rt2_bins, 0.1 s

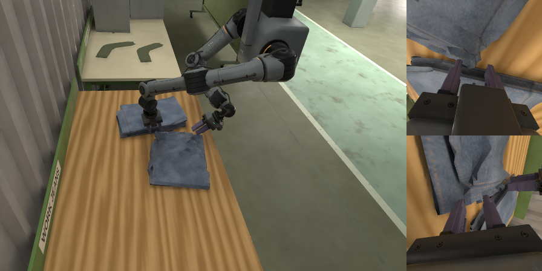R 298 39 865, 77 -1 -64, 64 12 76, 34. L 515 19 862, -18 -20 -96, 97 10 -20, 46. Base. Camera 592 1172 1810, -22 -74 -64, -97 19 12

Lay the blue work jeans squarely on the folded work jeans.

0 129 128 129 131 128 124 150 127 128 130 130 128 133 120 128 128 128
